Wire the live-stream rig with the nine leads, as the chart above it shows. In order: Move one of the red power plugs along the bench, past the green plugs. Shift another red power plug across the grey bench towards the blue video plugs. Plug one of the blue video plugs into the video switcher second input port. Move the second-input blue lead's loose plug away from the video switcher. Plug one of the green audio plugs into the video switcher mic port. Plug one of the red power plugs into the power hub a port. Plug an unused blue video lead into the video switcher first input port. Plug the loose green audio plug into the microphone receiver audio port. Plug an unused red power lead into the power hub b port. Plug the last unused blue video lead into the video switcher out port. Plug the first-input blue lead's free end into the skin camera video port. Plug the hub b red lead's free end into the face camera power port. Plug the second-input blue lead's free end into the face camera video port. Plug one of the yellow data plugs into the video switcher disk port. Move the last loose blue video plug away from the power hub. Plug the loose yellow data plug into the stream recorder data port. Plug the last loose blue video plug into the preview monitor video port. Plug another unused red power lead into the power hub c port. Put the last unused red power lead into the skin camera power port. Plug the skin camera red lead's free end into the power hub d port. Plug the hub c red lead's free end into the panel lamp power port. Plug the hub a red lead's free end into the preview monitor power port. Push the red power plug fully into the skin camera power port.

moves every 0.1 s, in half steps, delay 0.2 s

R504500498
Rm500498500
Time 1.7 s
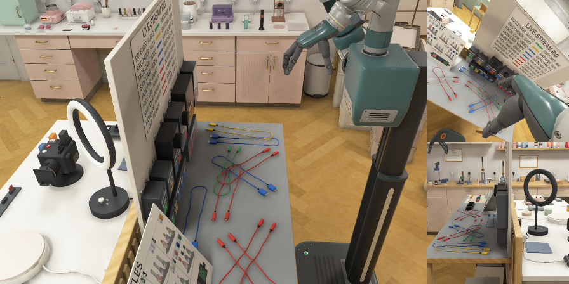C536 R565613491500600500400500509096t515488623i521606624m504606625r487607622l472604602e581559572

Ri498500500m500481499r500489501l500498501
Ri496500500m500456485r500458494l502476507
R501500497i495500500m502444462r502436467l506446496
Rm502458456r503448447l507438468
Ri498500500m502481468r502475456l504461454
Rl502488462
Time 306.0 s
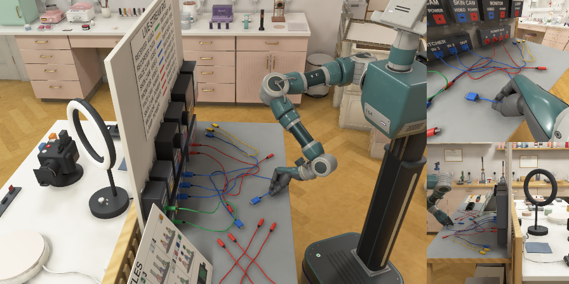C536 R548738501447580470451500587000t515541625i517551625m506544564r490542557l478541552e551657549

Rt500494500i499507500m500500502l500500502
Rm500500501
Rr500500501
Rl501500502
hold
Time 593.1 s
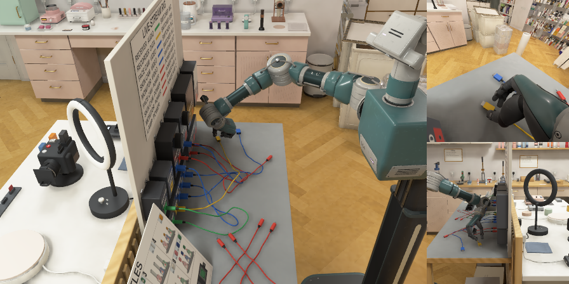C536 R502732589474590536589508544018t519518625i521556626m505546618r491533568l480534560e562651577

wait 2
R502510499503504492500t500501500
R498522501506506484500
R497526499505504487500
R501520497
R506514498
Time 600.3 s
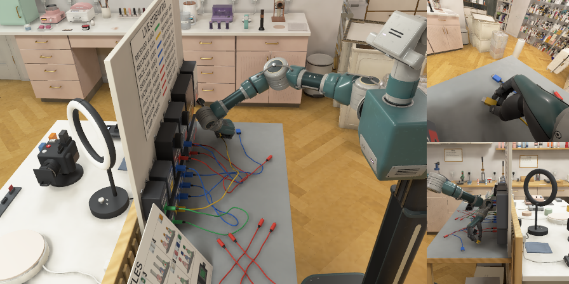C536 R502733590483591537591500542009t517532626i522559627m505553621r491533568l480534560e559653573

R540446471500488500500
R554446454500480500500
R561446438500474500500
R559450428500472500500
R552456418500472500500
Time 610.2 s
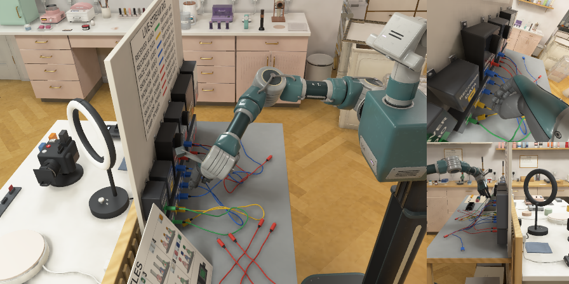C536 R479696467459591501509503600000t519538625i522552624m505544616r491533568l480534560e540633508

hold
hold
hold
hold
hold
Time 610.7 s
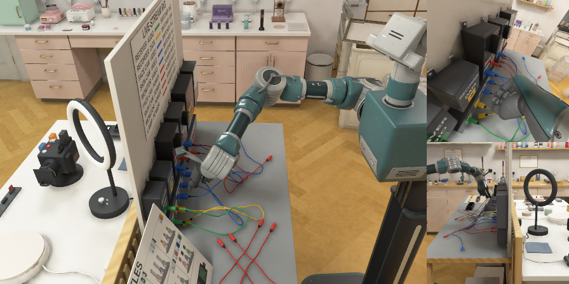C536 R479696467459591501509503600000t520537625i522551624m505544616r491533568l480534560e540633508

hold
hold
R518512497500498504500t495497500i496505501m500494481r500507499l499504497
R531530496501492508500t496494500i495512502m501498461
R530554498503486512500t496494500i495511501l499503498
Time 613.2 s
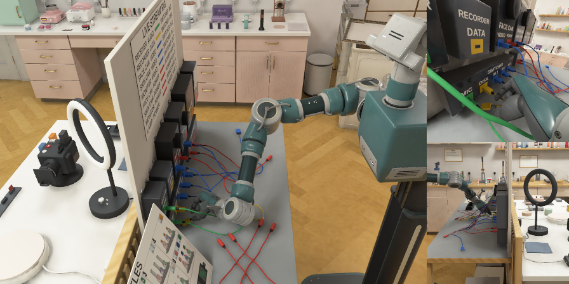C536 R478730467443581509480476595004t515533625i516560625m506543574r490540566l479539559e540659504

R502516504e503520501
Ri499501500
Ri499502500
hold
hold
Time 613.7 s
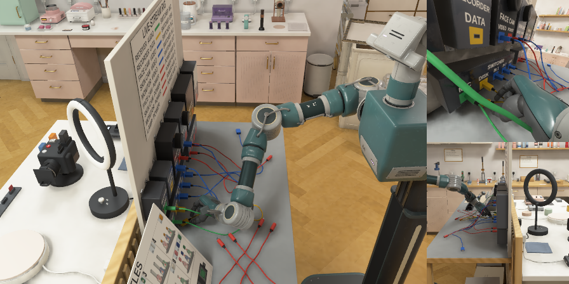C536 R477734468442581509480475595003t515533625i516559625m506543574r490540566l479539559e540664505

Ri499503501
R503502501497500499500
R503502501490502498500e499506513
R501500502486504497500
R502500504481506497500
R502500504481506497500
R502500504483506496500
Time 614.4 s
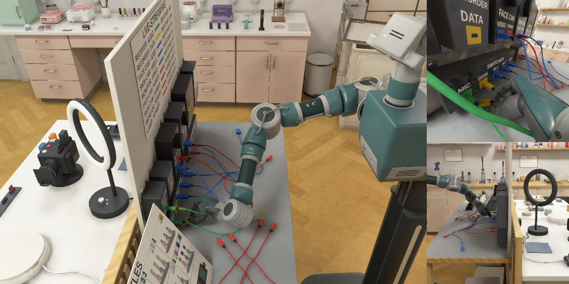C536 R477734468443582504481482596004t515533625i515561626m506543574r490540566l479539559e540664507

R502500504486504497500i499503500
hold
hold
hold
R504494498499504503500t500503500i499501501
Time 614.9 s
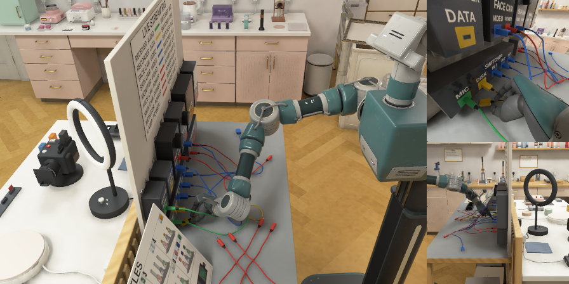C536 R477734468445583497484493598004t515533625i516560625m506544574r490540566l479539559e540663512

R502488495498508505500t500506500i500497501
R500486489493516509500
R496486484488522514500t500506500i501494500
R487492484489528515500t500505500i501493500e510532461
R480498489494528516500t500506500i501493499e514542455
R487502495498518510500t500506500i501494499e510526468
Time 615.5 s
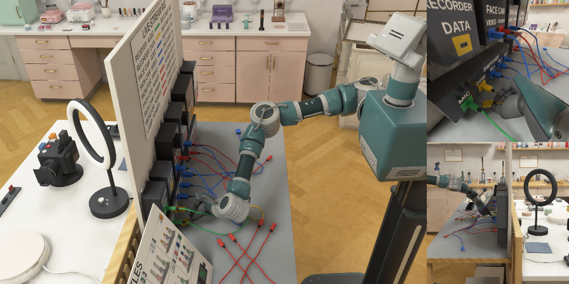C536 R477732467440580499493495600000t515538625i516557626m506543574r490540566l479539559e540664509

Rt500505499i500497499e505512485
Ri501495498m500500499
R503498501500500500500t500502499i500498500
Ri500498500
Rt500505498i500498499
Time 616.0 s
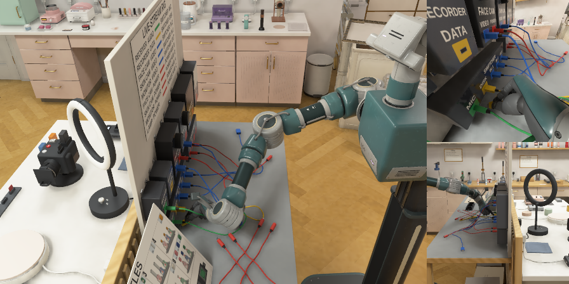C536 R473731465434575506509500600000t515541626i517552626m506544574r490540566l479539559e542670503

Rt501505498i501495498r500500499l500500499
hold
Rt500503499i500501500
Rt500503499l501500500
Rm500500501r500500501
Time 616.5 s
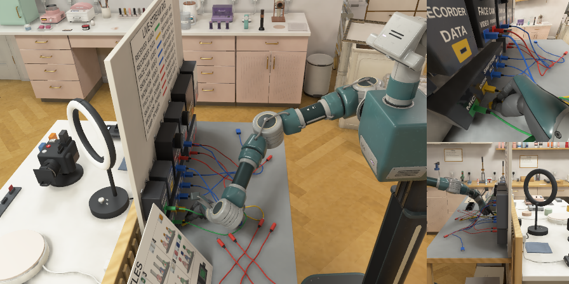C536 R473731465434575506509500600000t514539625i517550625m506543573r490540565l478539559e542670503

Rl500500501
Rl500500501
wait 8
Rt500503499
Ri500502501
hold
Rt500504499i500501500
Rt501507498i501496499m500500499r500500499l500500499
Rm500500497r500500497l500500498
R502502499t500504499i500499500
R499510503t500506498i500498499
R498518505i500497499m500500499r500501499l501500499e505520496
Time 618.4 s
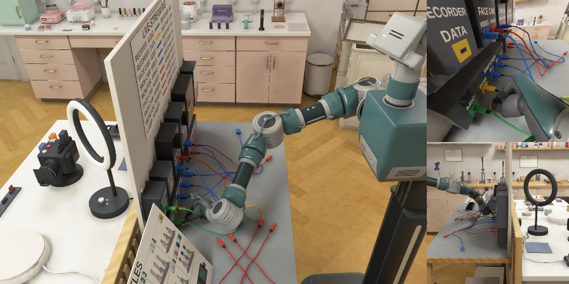C536 R473731465434575506509500600000t514540625i517551626m506544573r490540565l478539559e542670503

R499520503t501505498m500500499r500501499e507526497
R501516502t501502499i500501500m500500501r500501500e507522495
R502510499t502514496i502490496m501500500
R508506499t502523493i503482492m500500498r500500498l500501498
R520502496500498500500t503527490i504479489m500500497r500500497
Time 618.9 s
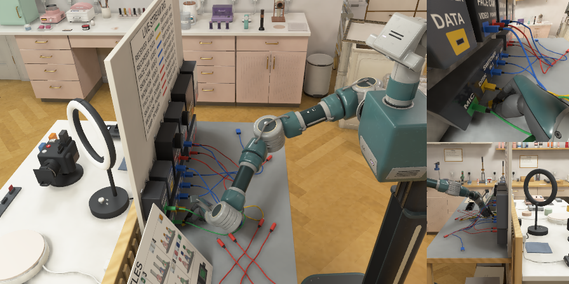C536 R472735466434575506509500600000t514540625i517550625m506544571r490541563l479539557e543674503

R534498492499496498500t503522493i502484493m500500497l501501498
R547498489500492496500t504521493i503482492m500500497r500500497l501501498
R556498488500492494500t506523492i504480491m500500497l500501498
R557498485500492494500t506525490i505477489m500500497r500501497l500500498e494486518
R548498486500492496500i504477489m500500497l500500498e494478511
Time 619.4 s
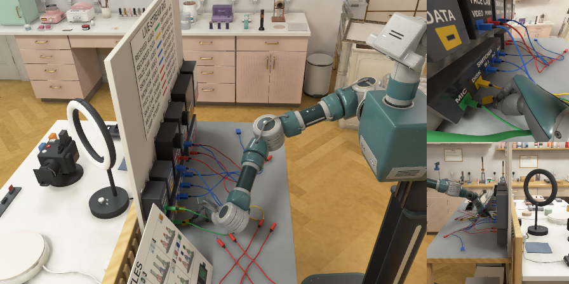C536 R479736465435576504505500600000t512543625i517551625m506544568r490541560l479541554e543674506

R539498490501494497500t504500499i500501500m500501500r500501500l500499500e495482504
R528498495501496497500t504499499m500500504r500499504l500499503e497488503
Rt504504498i501496499m500500505r500499504
R504500498t503518494i503483493m500500502r500500501l501500501
Rt504526491i505475489m500500498r500501498l501501499
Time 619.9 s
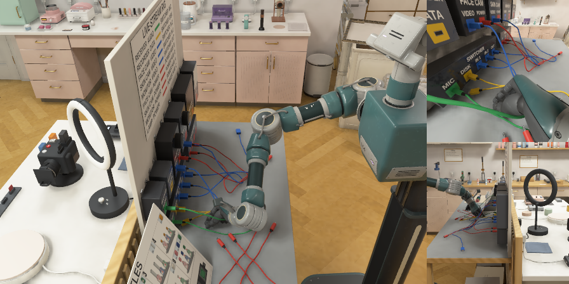C536 R490736462438578500499500600000t512542625i517552626m506544565r490542558l478540553e541670509

Rm500500497l501501498
Rt506525491i505476489m500500497r500501497l500501498
Rm500500497l500500498
Rr499501498l500501498
Rt505501500i500503501m500500499l500500499
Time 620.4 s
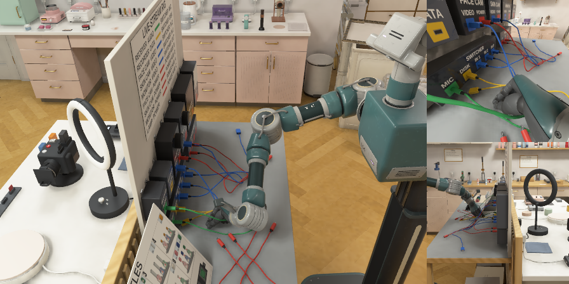C536 R490736462439579500499500600000t510543625i517549625m506544566r490542559l479541553e541670509

Rt505499499i500504501m500500503r500499503l500499503
Rt504499499i501503501m500499506r500498506l501498505
Rt503502498i501498499m500499507r500498506l501498506
Rt503511497i502490496m500500504l501500503
R502496499t503513497i502488495m500500501r500500501
R502484499t502506499i500495498m500500501r500500501
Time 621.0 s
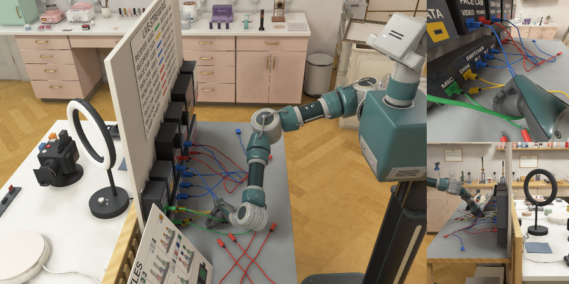C536 R490736462439579500499500600000t512541624i518552626m506543570r490541562l479539556e541670509

R498476501501498502500t502495500i498504500m500500502r500500502l500500501
R481480506503494503500t502489500i497510501m500500503l500500502
R466488512506490504500r500500502
R462494512506490504500i498506500l500499501
R466498512506492504500t501498500
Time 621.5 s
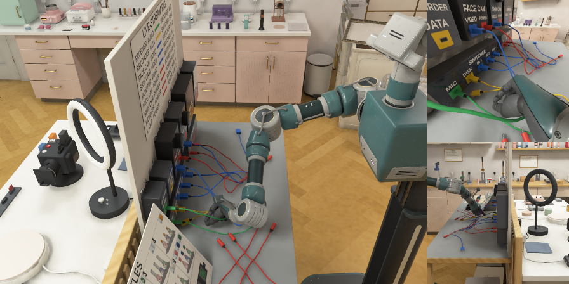C536 R489732462438578499497499600000t513539624i517555625m506543573r490540565l479540558e541668510

R468500511508494503500
R470500512506494504500
R482504514503496503500
R492506518
R497506514
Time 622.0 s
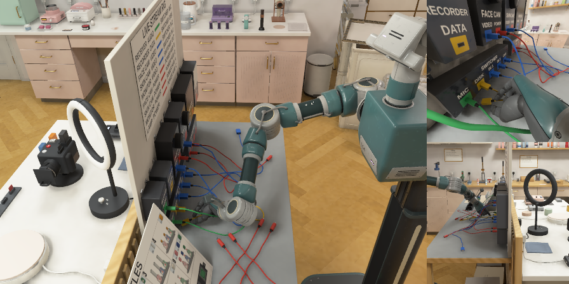C536 R479732466435576499490492599004t515533624i516560625m506543574r490540566l478539559e540666510

R498506510498500501500i500501500
R498512505493500499500
R498518505490500498500i500503501
R499520503i499504501
R501520502i499505501
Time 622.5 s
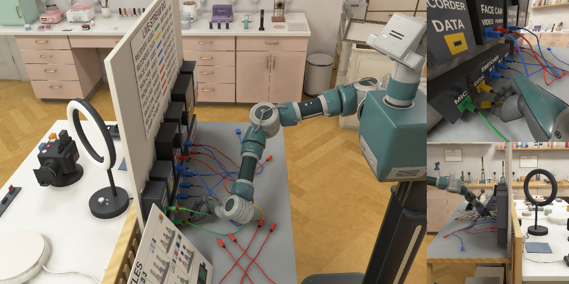C536 R477734469435576497489494599003t515533624i516558625m506543574r490540566l478539559e540666513

R502516499
R502510499i499505501
hold
Ri498504501
R502502499
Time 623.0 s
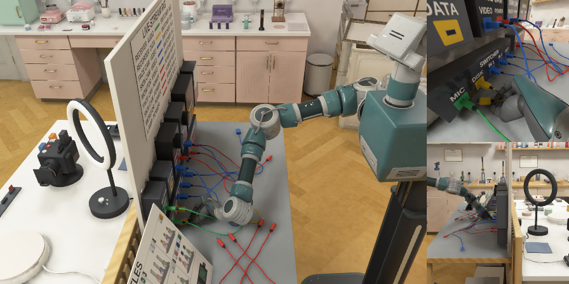C536 R477738469436577496489496599004t515533624i516560625m506543574r490540566l478539559e540669513

hold
hold
hold
R502492499
R503484501i499502500
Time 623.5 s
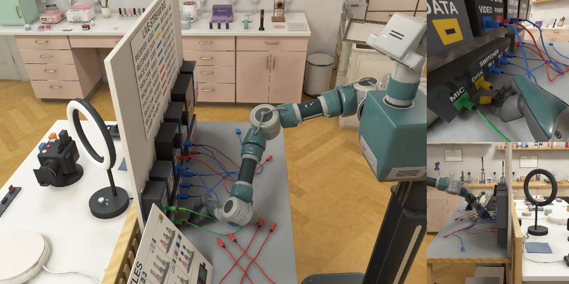C536 R477738469436577496489496599005t515533624i515562626m506543574r490540566l478539559e541669513

R500486506
R496492510498500501500
R494498511496494502500
R496502510494490500500i499500500
R499508507496492500500
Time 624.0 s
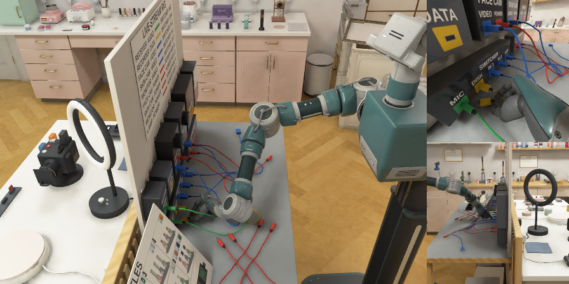C536 R476736470436577495489497599005t515533624i515563626m506543574r490540566l478539559e540667515

R500512504i499501500
R503514501
R502510499
hold
Ri499503501
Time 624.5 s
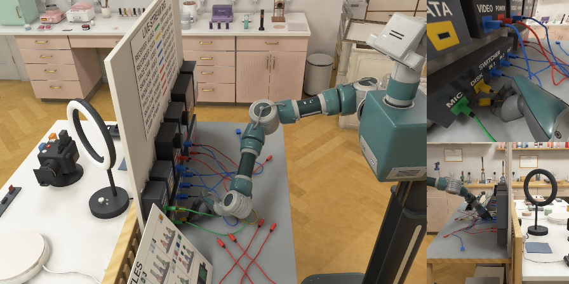C536 R476738472436576490484500599004t515533624i516560625m506543574r490540566l478539559e540667519

hold
Ri499504501
hold
R504502500
R509502501
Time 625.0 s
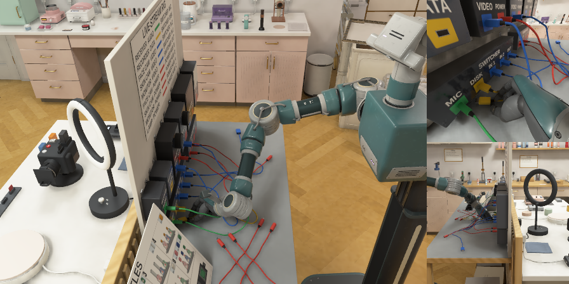C536 R476738472436576490484500599004t515533624i516560625m506543574r490540566l478539559e540668518

R516502502
R522500500i499504501
R532500493501500497500
R549500482500500496500
R562502472500500494500i499503500
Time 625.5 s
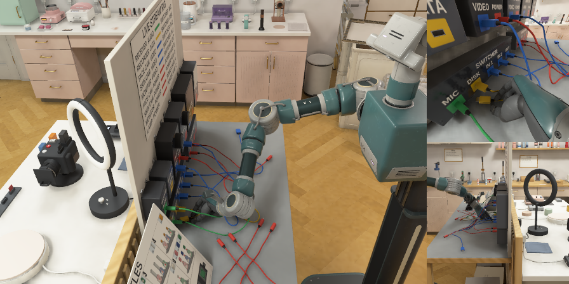C536 R478738472436576490484500599004t515533624i515561626m506543574r490540566l478539559e540667519

R564502467501500493500
R557502470501500493500i500501500
R546500475i499500500
R532502482500500496500i500499500
R518502490i500498499
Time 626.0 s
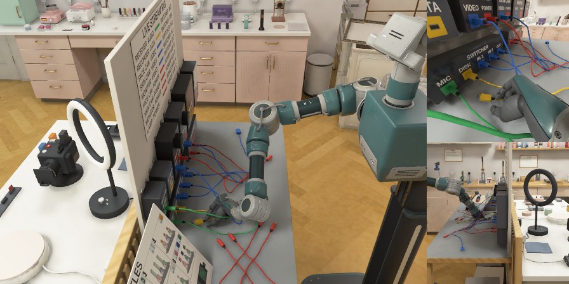C536 R491738466440579491484500599006t515533624i515564626m506543574r490540566l478539559e540668517

hold
Ri500498499
hold
hold
hold
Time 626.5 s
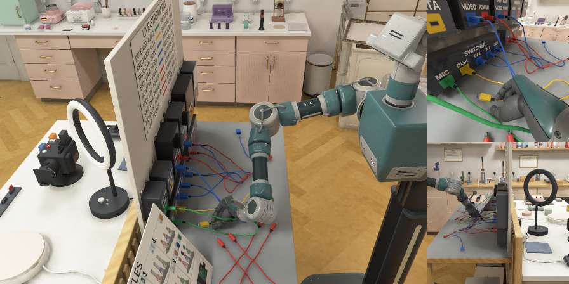C536 R495738464441580491484500599004t515533624i515561625m506543574r490540566l478539559e540668516

Ri499500501
R503500497t499499500
R507500491500502500500
R511500485500506500500
R515502479500506500500
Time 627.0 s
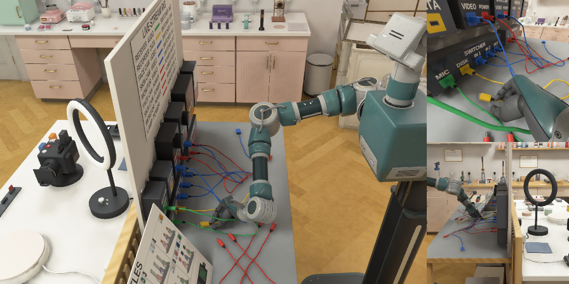C536 R495738464441580491484500599004t515533624i515561626m506543574r490540566l478539559e540668516

R515500479500506500500
R511494485
R506486493500502500500i500499499
R500472500500502496500
R499462503502502488500
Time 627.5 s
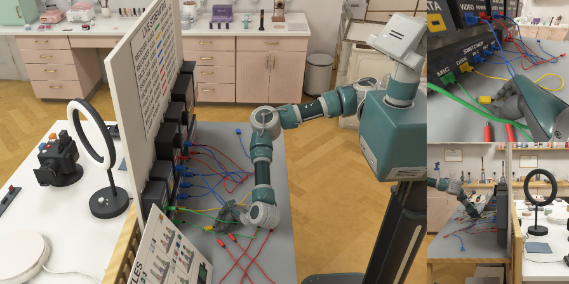C536 R498738461441580493488500599005t515533624i515561626m506543574r490540566l478539559e541670512

R496448506502506478500
R494440507502510473500e491450499
R496456506500508480500e493456499
hold
R502498499
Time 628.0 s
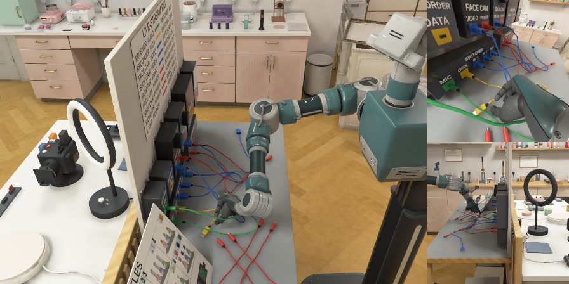C536 R497727462453588496493500600004t515532624i516560625m506543574r490540566l478539559e539662513

hold
hold
Rt505489500i502496500m499497500r500496499l502497499
Rt506488500m499501505
Rt505487500i502496500
